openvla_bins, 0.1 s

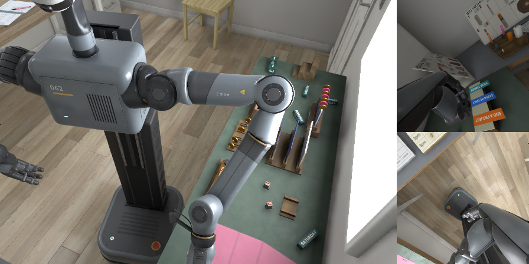R -520 135 939, 91 31 27, -38 39 84, 96, tips 17 -13 122, 29 106 123, 6 107 125, -18 107 121. L -12 417 821, 1 75 66, 13 -66 74, 17, tips 17 -28 124, 25 -62 125, 6 -62 125, -14 -43 56. Base. Camera 1009, 2 -67 -74

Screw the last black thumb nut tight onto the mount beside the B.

128 128 128 128 128 128 255 128 128 128 128 128 128 128 128 128 128 128 128 128 128 128 128 128 128 7 128 128 128 128 128 128 128 128 128 128 128 128 109 128 136
